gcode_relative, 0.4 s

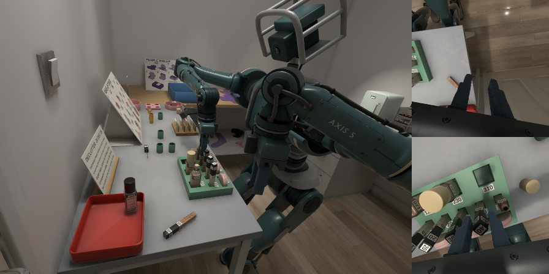R 308 -44 909, 0 -1 -100, -14 -99 1, 28. L 310 331 1034, 0 0 -100, 35 94 0, 28. Base. Camera 551 634 1305, -31 -85 -43, -95 29 11

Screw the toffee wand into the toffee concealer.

T1 G91 G1 X0.0 Y-0.1 Z0.0 A0.4 B0.1 C28.8 S13.0
